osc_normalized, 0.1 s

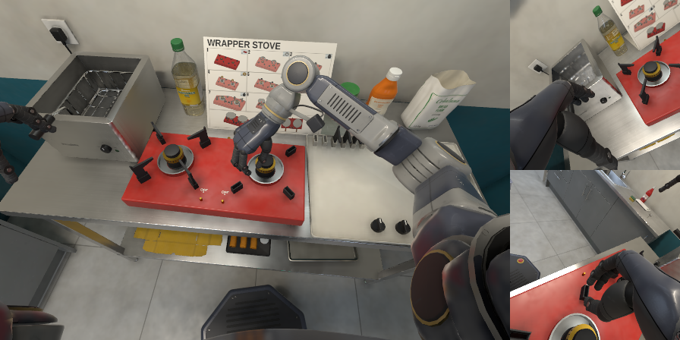R 425 -41 175, -12 3 -99, -34 94 7, 17, tips 15 31 124, 24 63 125, 6 63 125, -10 40 66, -21 39 59. L 422 382 311, 0 0 -100, -98 20 0, 96, tips 15 12 123, 21 -106 124, 4 -106 125, -13 -107 122, -28 -104 102. Base. Head -7 57. Camera 103 -6 666, 53 -7 -84, -12 -99 0

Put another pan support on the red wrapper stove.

[0.028, -0.080, -0.013, -0.001, 0.000, -0.182, 0.64, 0.000, 0.000, 0.000, 0.000, 0.000, 0.000, 0.000, 0.000, 0.000, 0.000, 0.000, 0.000, 0.000, 0.000, 0.000, 0.000, 0.000, 0.000, 0.000, 0.000, 0.000, -1.00, 0.000, 0.000, 0.000, 0.000, 0.000, 0.000, 0.000, 0.000, 0.000, 0.000, 0.000, 0.000, 0.000, 0.000, 0.000, 0.000, 0.000, 0.000, 0.000, 0.000]
